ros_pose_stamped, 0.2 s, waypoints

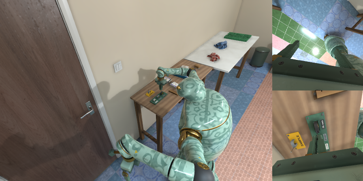R 437 -437 99, -1 4 -100, -92 38 3, 5. L 333 462 310, 0 0 -100, 0 -100 0, 110. Base. Camera 109 735 1083, 36 -69 -63, -92 -38 -11
right_pose: {position: {x: 0.4375, y: -0.4368, z: 0.0987}, orientation: {x: -0.556, y: 0.831, z: 0.019, w: 0.005}}
right_gripper: {position: 0.0050}
left_pose: {position: {x: 0.3334, y: 0.4622, z: 0.3096}, orientation: {x: -1.000, y: 0.000, z: 0.000, w: 0.000}}
left_gripper: {position: 0.1100}
base: {forward: 0.0000, left: 0.0000, turn_left: 0.000}

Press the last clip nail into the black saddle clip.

right_pose: {position: {x: 0.4370, y: -0.4363, z: 0.0851}, orientation: {x: -0.556, y: 0.831, z: 0.020, w: 0.005}}
right_gripper: {position: 0.0000}
left_pose: {position: {x: 0.3337, y: 0.4623, z: 0.3097}, orientation: {x: -1.000, y: 0.000, z: 0.000, w: 0.000}}
base: {forward: 0.0000, left: 0.0004, turn_left: 0.000}
